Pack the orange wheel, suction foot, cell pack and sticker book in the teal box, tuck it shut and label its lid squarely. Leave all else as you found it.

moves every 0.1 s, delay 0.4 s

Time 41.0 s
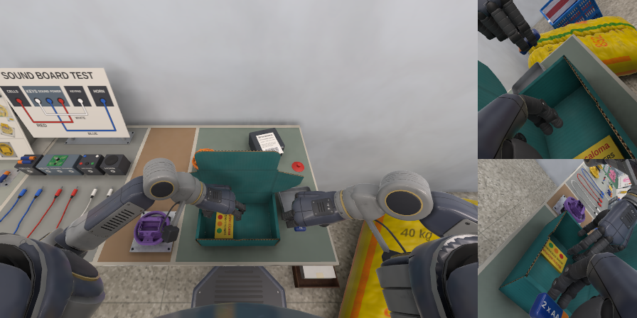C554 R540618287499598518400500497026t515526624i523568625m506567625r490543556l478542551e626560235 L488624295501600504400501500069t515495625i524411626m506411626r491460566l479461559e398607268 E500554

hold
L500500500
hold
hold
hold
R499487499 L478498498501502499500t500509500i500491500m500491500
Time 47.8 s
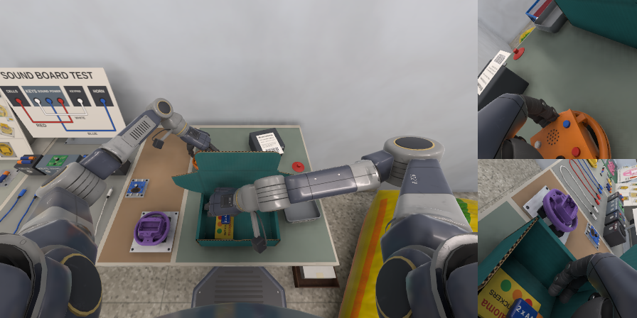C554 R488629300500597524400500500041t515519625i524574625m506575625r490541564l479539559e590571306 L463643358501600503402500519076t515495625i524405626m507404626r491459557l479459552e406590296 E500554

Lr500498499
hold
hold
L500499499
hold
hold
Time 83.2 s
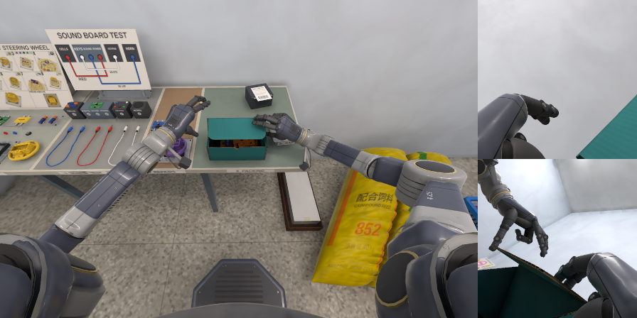C554 R520616372420534549453414482079t515501624i524595625m506595625r490541565l478540558e600583295 L468600368526570566471571436096t515512623i524394624m506394626r490460566l479461560e397608260 E500554

L509503507475491499500
L507504507475492499500
L506506507475493499500
L505508507475493498500e515473534
L504510508474494498500e516475529
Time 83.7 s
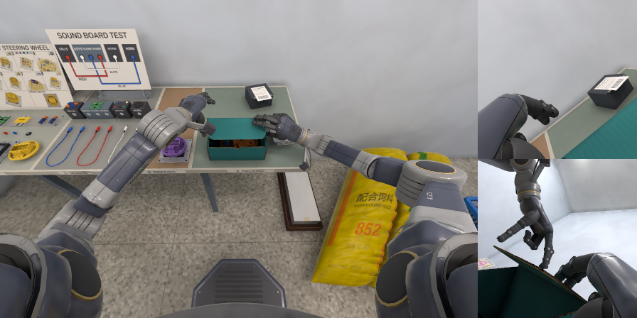C554 R520616372420534549453414482079t515501624i524595625m506595625r490541565l478540558e600583294 L473602370517592536486538409096t515512623i524394624m506394626r490460566l479461560e405602285 E500554

L502512508475494497500e518480524
L501515507477495497500
L500519505486497498500
L499519504
L499512502500499500500
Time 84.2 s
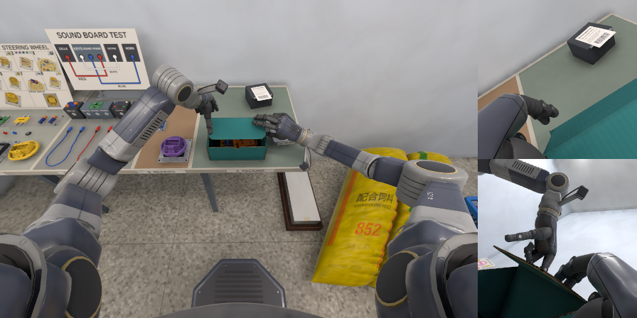C554 R520616372420534549453414482079t515501624i524595625m506595625r490541565l478540558e600583294 L476607372519598490499490400096t515512623i524394624m506394626r490460566l479461560e414588302 E500554

L499504500
hold
hold
Rt501500500m500498500 L499503499504500500500t500498501i500507501
Rt501500500i500499500m500499500 L499505499507500500500i500515501
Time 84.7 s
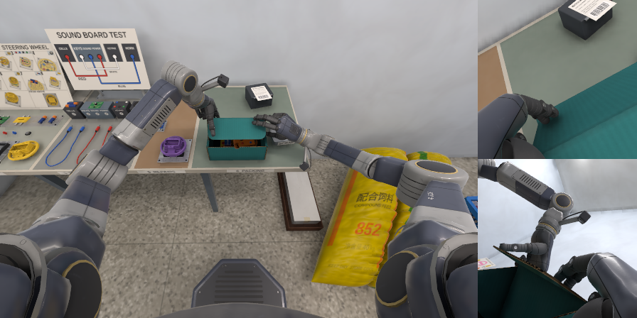C554 R520616372420534549453414482079t515501624i524595625m506595625r490541565l478540558e600583294 L477614374521595479502478403096t515513623i524394624m507393625r490460566l479461560e417588304 E500554

R503499500t500499500i500501500m500501500 L499506498509500500500t500499501i500514501
R507496499t500498500i500503500m500502500 L500506498510500500500t500494502i499501501m500503500
R511493498t500497500i500505500m500504500 L500506498509500500500t500490503m500504500r500500498l500500498
R513492496t500495500i500506500m500505500 L499505498509500500500t500488503i499500500m500506500
R515492496t500493500i500506500m500505500l500500501 L499505499509500500500t500493502i500504500r500500497
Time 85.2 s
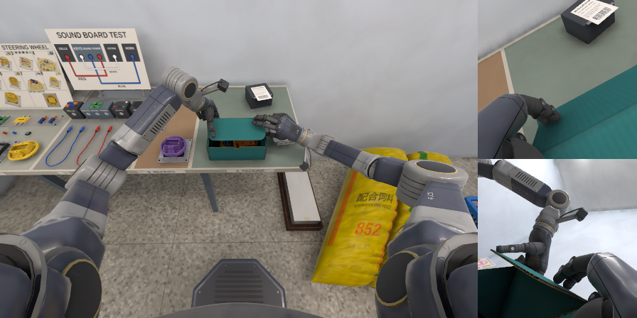C554 R521616372420535549452414483081t515500624i524595625m507596625r490541565l478540558e600582294 L476616374521597489502488401096t515513623i524405625m506394626r490460566l479461560e415591301 E500554

R516492496m500502500r500500501 L500505500509500501500t499496501i500504500l500499499e495508490
R517492496i500501500m500501500 L500505500509500501500t499496501i500504500m500503500l500499499
R517492495l501499501 L500504500509500500500
R516492494i500499501 L500504500508501500500t500495501
R516493494 L499504500508501500500t500495501m500501500
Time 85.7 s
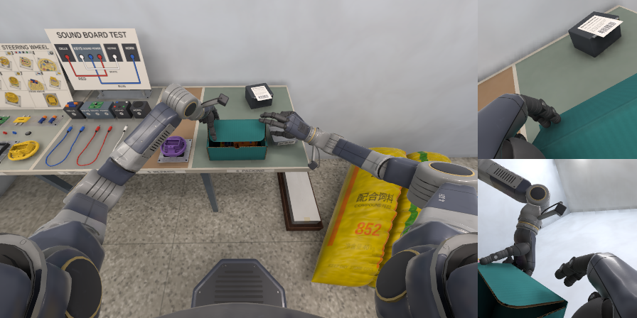C554 R528613371420534549452414483095t515492624i524603625m507602625r490541565l478540559e604580291 L476618375520598504502503400088t516505625i523404626m506400625r490460563l479461558e413598295 E500554

R516493495 L500503499506500500500i500501500m500501500
R515493495 L500503499504500500500i500502500
R509495496 L500502499503500500500t500497500m500501500
hold
Lt500497500m500501500
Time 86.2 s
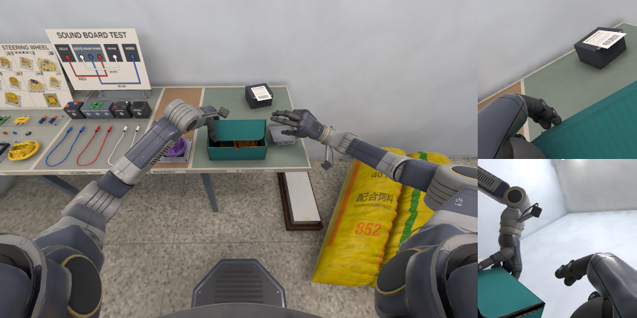C554 R538609369420534549452414483096t515491624i524602625m507602625r490541566l479539560e609577287 L476620376520596517502517401082t516502626i523407626m506402625r490460563l478460557e412602290 E500554

Lt500496500i500503500m500502500
Lt500495500
Lm500502500
Lt500495500i500504500m500502500
R498499499 Lt500494500
Li500505501m500503500
Lt500494501i500506501
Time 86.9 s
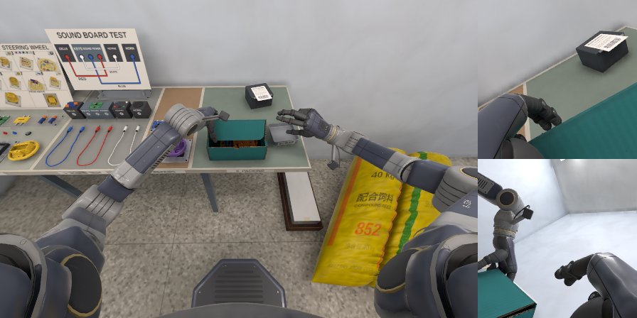C554 R540608368420534549452414483095t515491624i524602626m507602625r490541566l479539560e610576285 L476620376520596519502519402080t516501625i523408625m506404625r490460563l478460557e412604289 E500554

Lm500504500
Li500506500
L499501497501500500500t500494500
L498502495503500500500
L498504494505500500500
